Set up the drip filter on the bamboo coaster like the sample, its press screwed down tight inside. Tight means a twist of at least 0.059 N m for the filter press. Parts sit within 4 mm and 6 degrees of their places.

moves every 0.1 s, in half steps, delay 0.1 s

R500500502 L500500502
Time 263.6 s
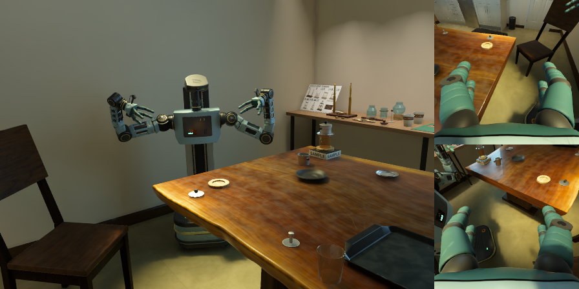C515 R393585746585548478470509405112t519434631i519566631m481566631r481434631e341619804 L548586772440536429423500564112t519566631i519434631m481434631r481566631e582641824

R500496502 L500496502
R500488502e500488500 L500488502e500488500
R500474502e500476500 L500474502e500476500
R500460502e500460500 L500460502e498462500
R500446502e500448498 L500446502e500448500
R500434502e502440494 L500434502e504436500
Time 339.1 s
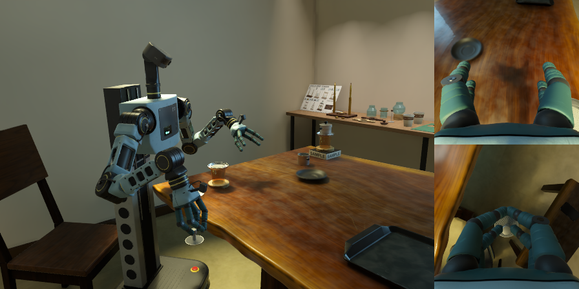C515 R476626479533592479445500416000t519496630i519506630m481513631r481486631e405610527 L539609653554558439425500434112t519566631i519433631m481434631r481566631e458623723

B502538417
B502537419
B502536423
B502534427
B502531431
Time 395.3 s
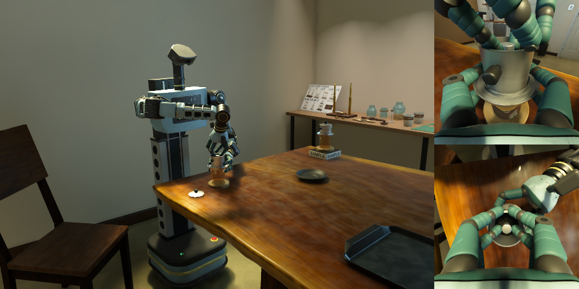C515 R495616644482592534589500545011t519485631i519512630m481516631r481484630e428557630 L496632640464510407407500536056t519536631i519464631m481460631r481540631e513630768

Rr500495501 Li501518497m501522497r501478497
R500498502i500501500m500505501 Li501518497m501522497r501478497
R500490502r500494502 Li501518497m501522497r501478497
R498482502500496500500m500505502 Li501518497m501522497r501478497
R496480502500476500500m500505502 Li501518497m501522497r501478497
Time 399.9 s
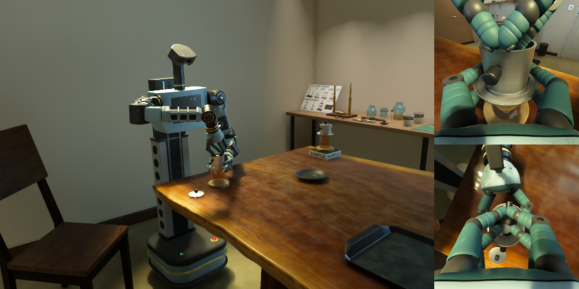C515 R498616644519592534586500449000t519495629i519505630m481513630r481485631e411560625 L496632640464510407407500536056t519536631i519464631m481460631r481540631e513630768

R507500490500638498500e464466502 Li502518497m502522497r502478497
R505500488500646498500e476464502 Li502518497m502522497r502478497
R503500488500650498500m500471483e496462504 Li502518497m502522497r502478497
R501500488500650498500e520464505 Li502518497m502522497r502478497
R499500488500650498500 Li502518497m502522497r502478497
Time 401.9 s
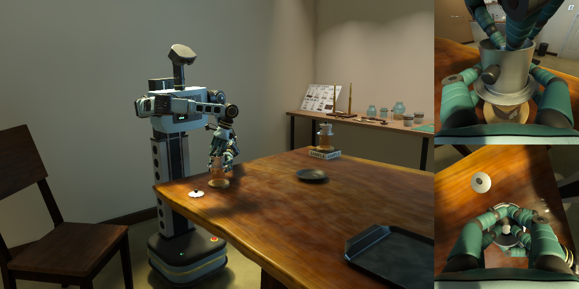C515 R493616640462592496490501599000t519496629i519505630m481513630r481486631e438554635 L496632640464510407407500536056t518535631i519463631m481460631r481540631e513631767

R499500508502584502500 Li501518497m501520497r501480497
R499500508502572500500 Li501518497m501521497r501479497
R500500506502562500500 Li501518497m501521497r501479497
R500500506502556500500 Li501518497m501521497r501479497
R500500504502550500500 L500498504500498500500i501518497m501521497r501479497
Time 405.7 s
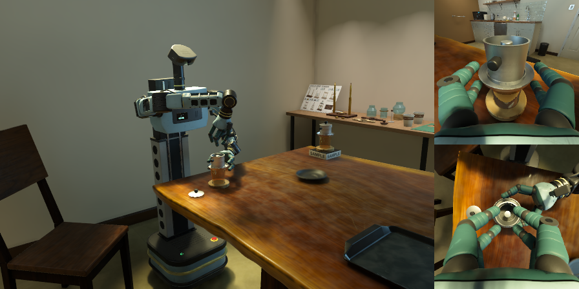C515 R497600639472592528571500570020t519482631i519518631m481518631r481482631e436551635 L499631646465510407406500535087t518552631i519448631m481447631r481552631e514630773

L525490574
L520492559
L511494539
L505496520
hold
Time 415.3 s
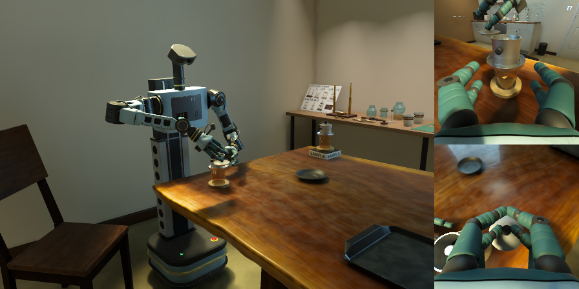C515 R504608613578562489486500401000t519495630i519506630m481514631r481486631e387558627 L503630659465510407406500535088t518552631i519448631m481447631r481552631e518626787

R513436611500482500500
R499458610500484500500
R489480602500486500500
R487502575500488500500
R489514551
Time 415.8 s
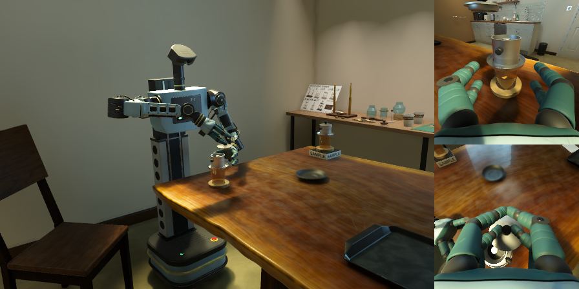C515 R507596634579562497497500400000t519495630i519506630m481514631r481486631e388553627 L503630659465510407406500535088t518552631i519448631m481447631r481552631e518626787

R494514528
hold
R498504506
hold
R498500502
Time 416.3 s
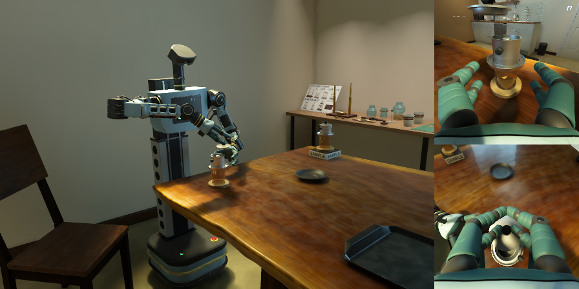C515 R506598640579562500501500400000t519495630i519506630m481514631r481486631e388554627 L503630659465510407406500535088t518552631i519448631m481447631r481552631e518626787

hold
hold
R488504501
R474510500
R464516500
R460522499
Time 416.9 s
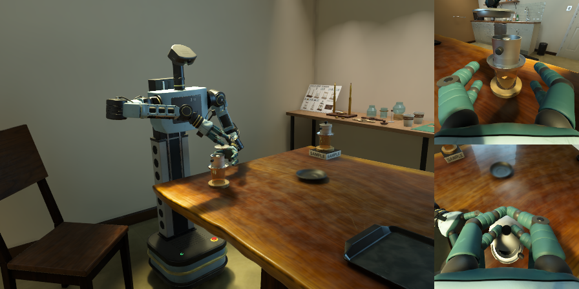C515 R504599640579562500501500400000t519495630i519506630m481514631r481486631e386555627 L503630659465510407406500535088t518552631i519448631m481447631r481552631e518626787

R468528500
R480532503
R490528501
R496524502
R498518502
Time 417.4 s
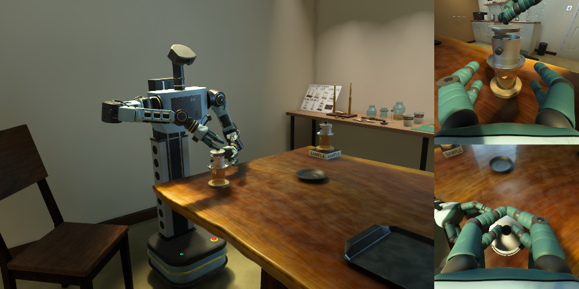C515 R499605640579562500501500400000t519495630i519506630m481514631r481486631e381558628 L503630659465510407406500535088t518552631i519448631m481447631r481552631e518626787

R498516502
R498514502
R498512502e500498498
R500510502 Le498500498
R500508502
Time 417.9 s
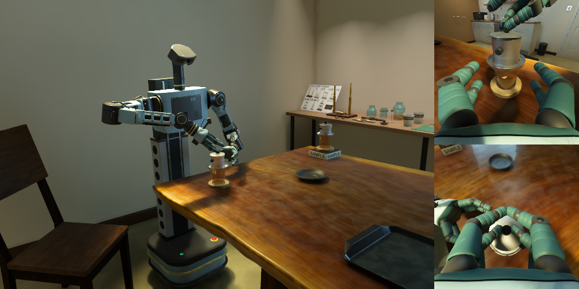C515 R498608640579562500501500400000t519495630i519506630m481514631r481486631e381559628 L503630659465510407406500535088t518552631i519448631m481447631r481552631e518625787

L500500502
hold
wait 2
Rt500502498i500494496m500489495r500511495
Rt500492501i500506500m500500499r500501499
Rt500485501i500514501m500507500r500494500
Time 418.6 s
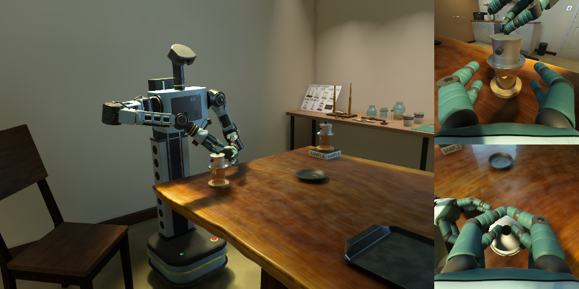C515 R498609640579562500501500400000t519493630i519507629m481514631r481485631e381560628 L503630659465510407406500535088t518552631i519448631m481447631r481552631e518626787

Ri500515501m500507500r500493500
Rt500491501i500511501m500507500r500493500
Rm500503500r500497500
hold
R498496502t500497500i500504500m500503500r500498500
R488490503t500497500
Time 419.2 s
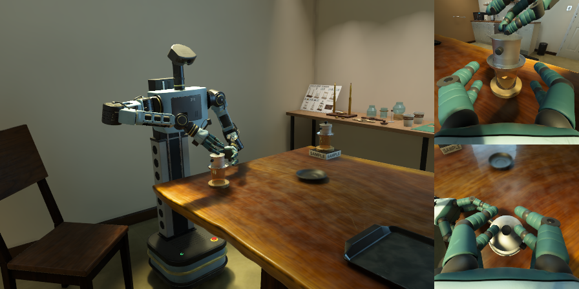C515 R499609640579562500501500400025t519479631i519521631m481521631r481478631e381560628 L503630659465510407406500535088t518552631i519448631m481447631r481552631e518626787

R474478502t500494500i500506500m500506500r500495500
R458464503t500490500i500510500m500510500r500490500
R444450502
R432436502
R422424501
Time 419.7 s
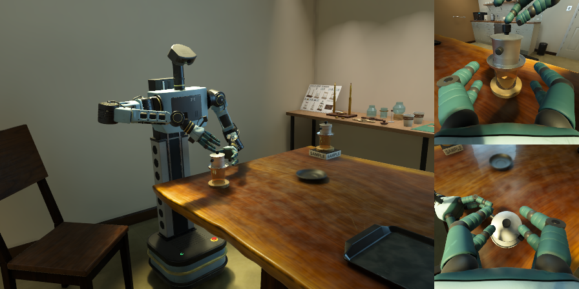C515 R493604640579562500500500400044t519469631i519530631m481530631r481470631e374559631 L503630659465510407406500535088t518552631i519448631m481447631r481552631e518625787

R424422503
R432428504
R448444505
R464462504
R480478503
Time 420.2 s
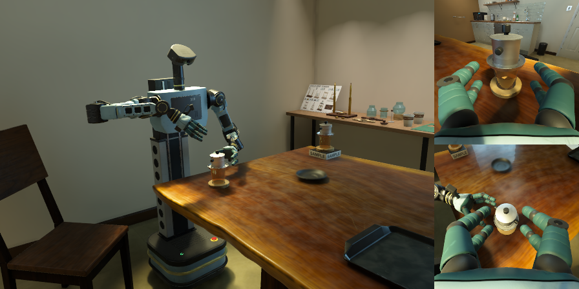C515 R478590640579562500500499400049t519467631i519533631m481533631r481468631e359560640 L503630659465510407407500535088t518552631i519448631m481447631r481552631e518626787

hold
hold
hold
hold
L505494514
L510488527
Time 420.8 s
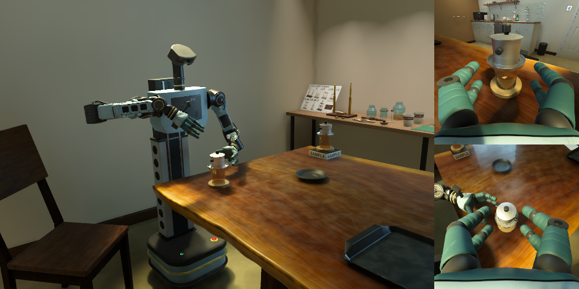C515 R476588640579562500501500400049t519467631i519533631m481533631r481468631e357561642 L503630659465510407406500535088t518552631i519448631m481447631r481552631e518626787

L517478547
L522470562
L526466568
L524466566
L519472553
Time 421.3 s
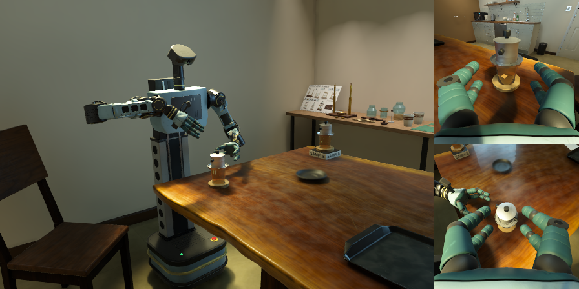C515 R476588640579562500501500400049t519467631i519533631m481533631r481468631e357561642 L507625668465510407406500535088t518552631i519448631m481447631r481552631e521621795

L511480539
L507488522
hold
hold
hold
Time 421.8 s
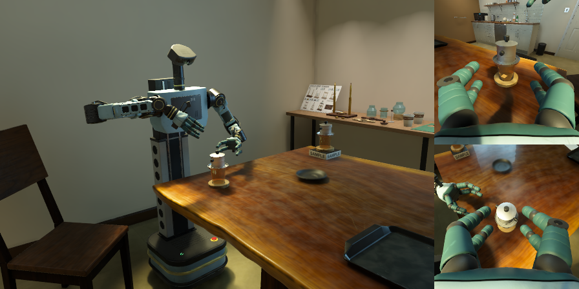C515 R476588640579562500501500400049t519467631i519533631m481533631r481468631e357561642 L509622675465510407406500535088t518552631i519448631m481447631r481552631e521616803

hold
hold
hold
hold
hold
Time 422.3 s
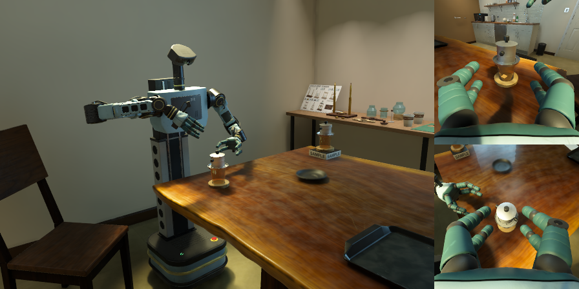C515 R476588640579562500501500400049t519467631i519533631m481533631r481468631e357561642 L509622675465510407406500535088t518552631i519448631m481447631r481552631e521616803

hold
hold
hold
hold
hold
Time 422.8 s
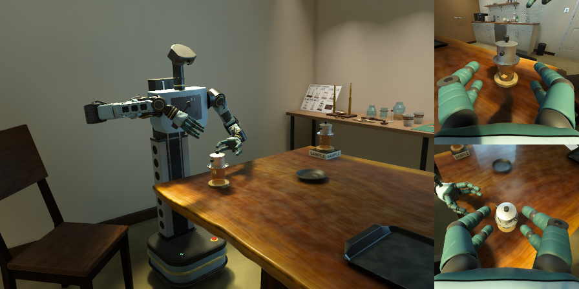C515 R476588640579562500501500400049t519467631i519533631m481533631r481468631e357561642 L509622675465510407406500535088t518552631i519448631m481447631r481552631e521616803

done
